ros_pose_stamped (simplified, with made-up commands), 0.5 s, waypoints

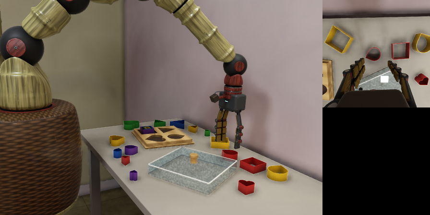R 686 -268 82, 0 1 -100, -2 -100 -1, 77. Base. Camera -90 -1054 446, 51 83 -22, 86 -52 2
pose: {position: {x: 0.6858, y: -0.2677, z: 0.0821}, orientation: {x: -1.000, y: 0.012, z: 0.002, w: 0.007}}
gripper: {position: 0.0766}
base: {forward: 0.0000, left: 0.0000, turn_left: 0.000}

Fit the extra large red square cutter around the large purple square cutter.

pose: {position: {x: 0.7161, y: -0.3649, z: 0.0654}, orientation: {x: -1.000, y: -0.009, z: 0.000, w: 0.004}}
base: {forward: -0.0001, left: -0.0001, turn_left: 0.000}
